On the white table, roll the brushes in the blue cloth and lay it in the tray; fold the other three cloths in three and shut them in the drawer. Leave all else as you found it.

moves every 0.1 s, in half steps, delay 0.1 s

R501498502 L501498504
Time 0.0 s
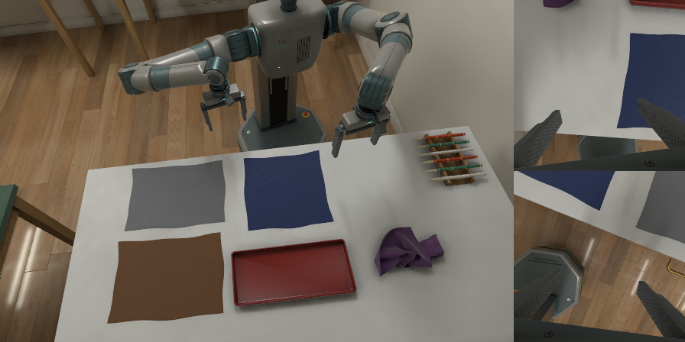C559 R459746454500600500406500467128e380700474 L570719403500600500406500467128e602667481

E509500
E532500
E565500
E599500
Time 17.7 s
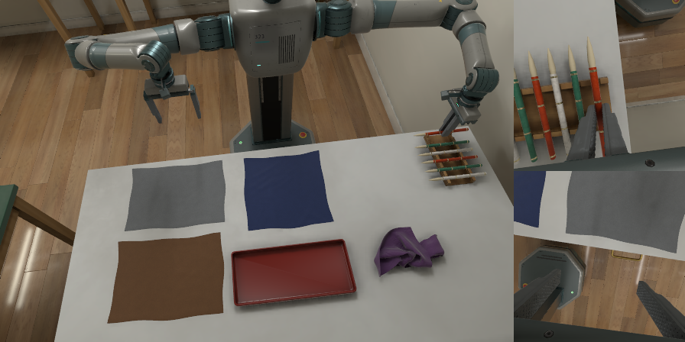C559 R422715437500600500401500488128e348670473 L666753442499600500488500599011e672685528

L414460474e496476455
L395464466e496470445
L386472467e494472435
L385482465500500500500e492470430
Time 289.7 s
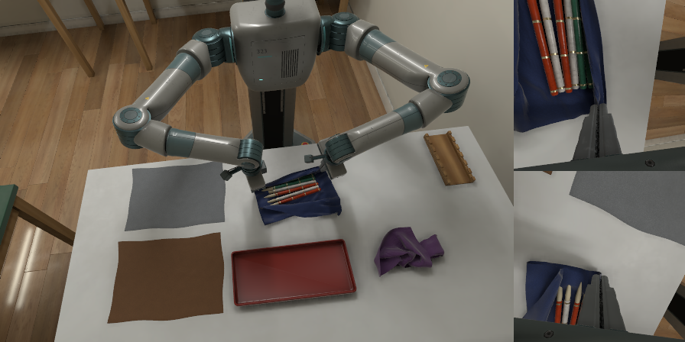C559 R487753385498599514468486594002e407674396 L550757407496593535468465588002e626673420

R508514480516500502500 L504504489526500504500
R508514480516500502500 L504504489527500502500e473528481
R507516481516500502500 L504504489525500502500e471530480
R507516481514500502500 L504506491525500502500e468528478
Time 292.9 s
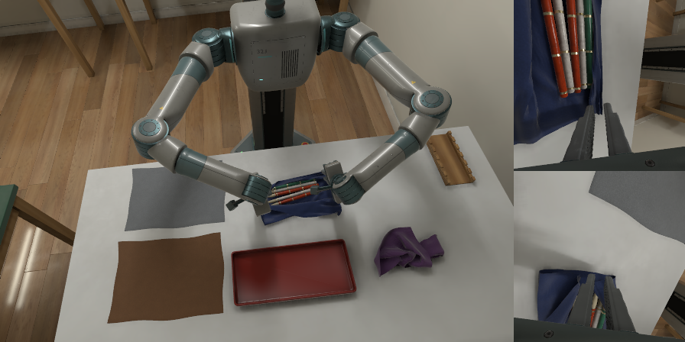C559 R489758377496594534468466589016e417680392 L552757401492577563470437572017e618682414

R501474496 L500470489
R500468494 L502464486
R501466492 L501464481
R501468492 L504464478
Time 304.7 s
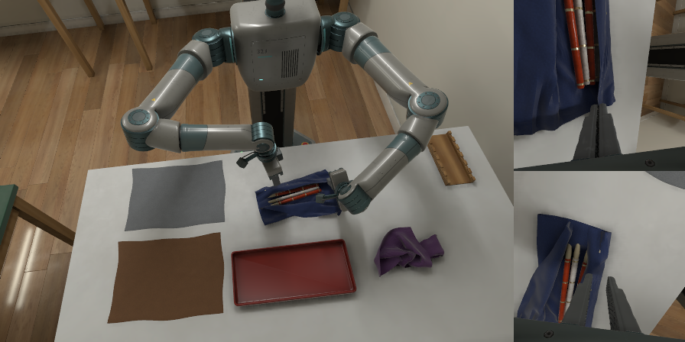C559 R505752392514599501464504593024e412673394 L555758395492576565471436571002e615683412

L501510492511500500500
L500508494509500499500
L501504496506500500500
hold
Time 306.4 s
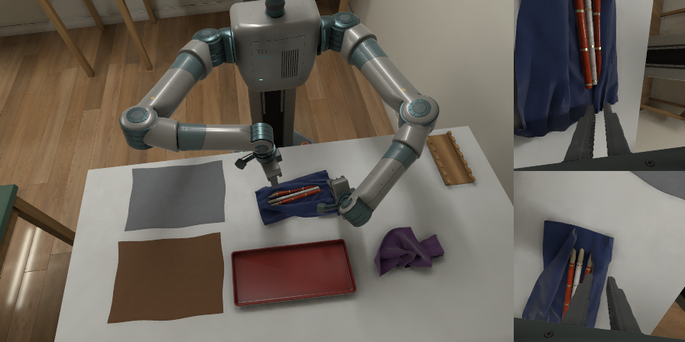C559 R503749389512599501464503593024e411671394 L556759392491571570471431566018e611687410

R476484469500502506500 L501478492500500500503
R473484461500504506500 L503470486
R469486455499504508500 L504466484
R467488454500504506500 L503466482
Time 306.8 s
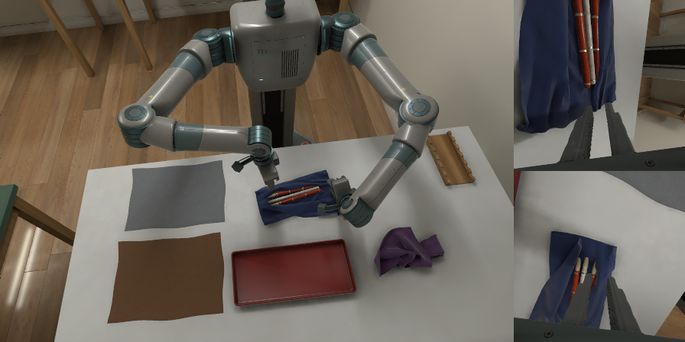C559 R499747384509600501466502594024e410670395 L556756390491571570471431566021e610685410

R469490455500504506500e495502502 L502468479e478484491
R472494463498504506500e497494503 L503474477496500499500
R476496469498502506500 L502480475492500499503
R478498474 L502484475486500498500
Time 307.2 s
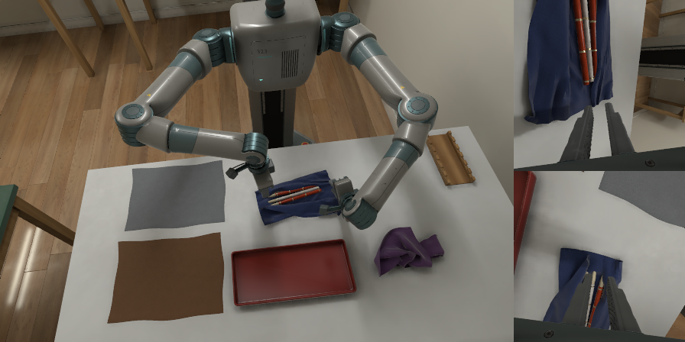C559 R494746377505600501468501595024e409669396 L556751386491571570471431567023e607682409

R481498477499500504500 L502486473479502498500
R482500480499500504500 L503486471473502498500
R482500480499500504500 L502488468467502497500
R484502481499500504500 L503488467462502498500
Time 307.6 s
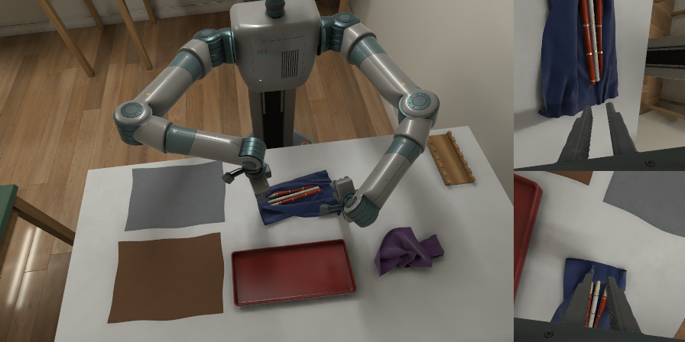C559 R491746373503600500468501595024e408669396 L557749381493579561471440574024e609678410

R485502483499500504500 L500490468460502497500
R487502484 L500488468458502496500e526458517
R488500487 L499490470458502496500e527458519
R489500489499500502500 L500490472460502497500e527462519
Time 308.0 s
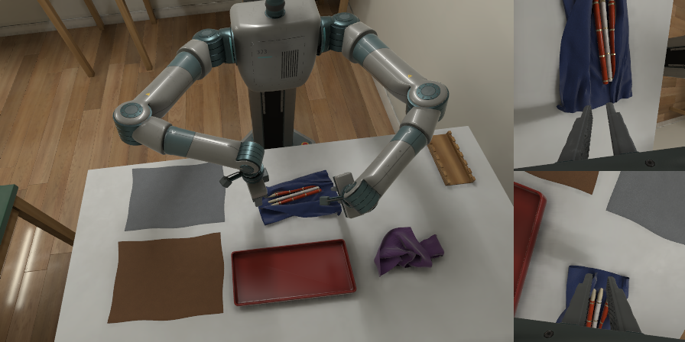C559 R489746370502600500468500595024e408669396 L557748376495589545471455584024e613673412

R489502489 L501492477465502497500e522474515
R491500490499500502500 L500492478470502499500e518478514
R492500493499500502500 L500494483477500499500
hold
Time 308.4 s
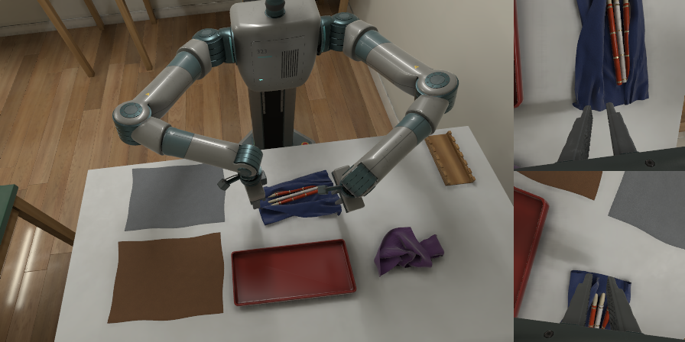C559 R487747367501600500468500595024e407669396 L557747372497597525471475593024e618666416

hold
hold
hold
R505502504 L499506497496502499500
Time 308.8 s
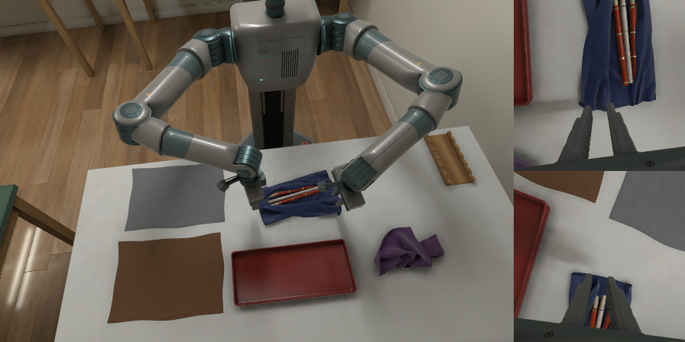C559 R487747367500600500468500595024e407669396 L557747370497598521471479593024e618666416

R509508506500498500500 L500512496492504499500
R514512508 L499520491486504498500
R516516509500496500500 L499526487483506500497
R518518509 L500530485481506499500
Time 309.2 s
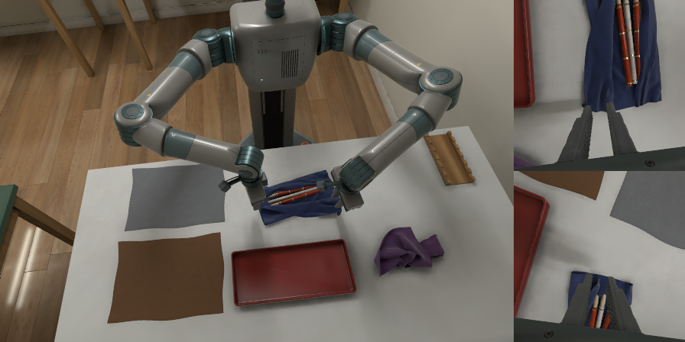C559 R488749368500600500467500594024e409670396 L557750369498599515473485595023e619666416

R520520510500496500500 L499532482481506499500
R520520508 L498532484481506499500
R519520507500498500497 L498532484481506499500
R515520506500498500500 L498530488486504498500
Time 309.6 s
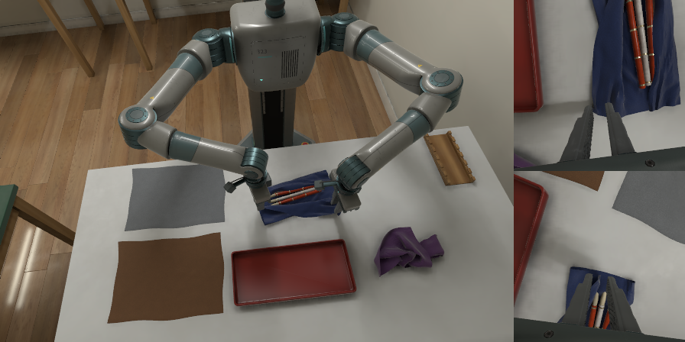C559 R492752369500600500465500594023e411672394 L557755366499600505476495597021e620668417

R510522506 L499528493489504500500
R507524505 L500528496494502500500
R503526503 L499528497e495510496
R503528503 L500526500e490514492
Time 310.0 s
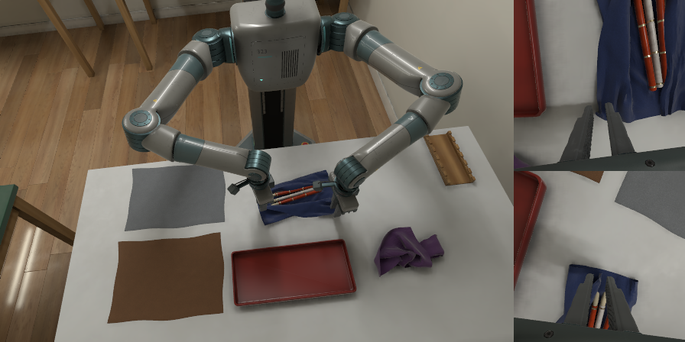C559 R493756369500600500464500593021e413674393 L557760365500600500478500597021e621670416

R501528503 L499524502
R501526503 L499520502
R501522503 L499516502
L499510502
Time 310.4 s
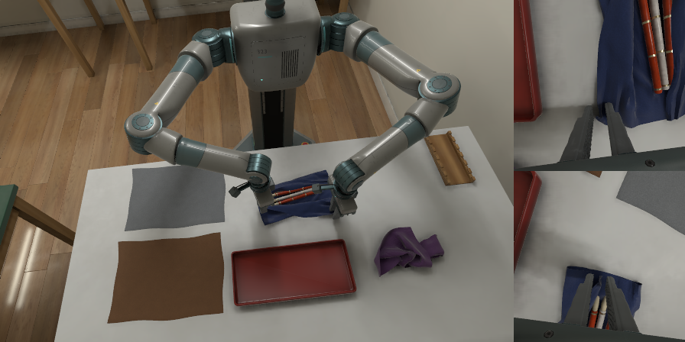C559 R493761369500600500464500593021e413677393 L556764364500600500478500597021e620672416

hold
R499500502
hold
hold
R500498500500500500489 L500498506500500500488
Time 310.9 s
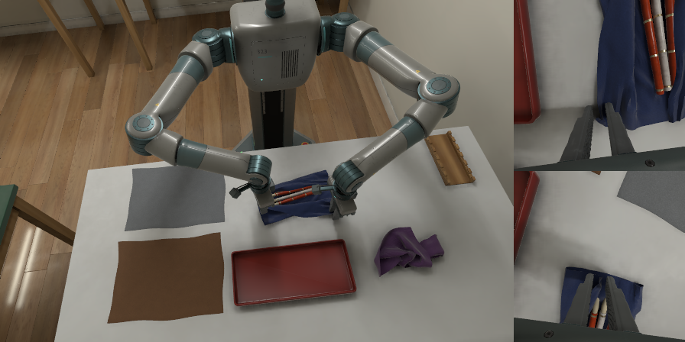C559 R493762369500600500464500593021e413677393 L556765364500600500478500597021e620672416

R500498500500500500479 L500500511500500500479
L499500513
R499500502 L500500511
L499498508
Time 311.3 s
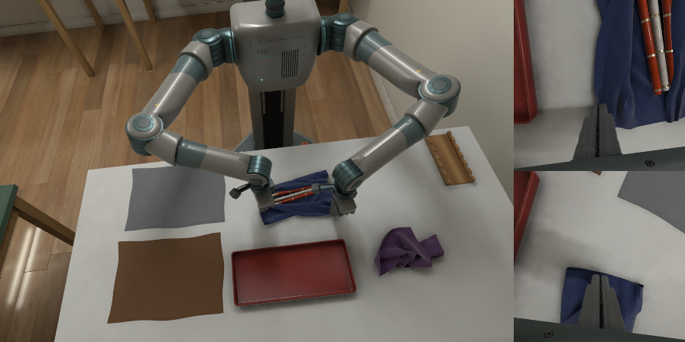C559 R493762369500600500464500593002e413677393 L556765366500600500478500597002e621672416

hold
hold
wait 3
R502490501 L500492504
R503482497 L501484507500498500500
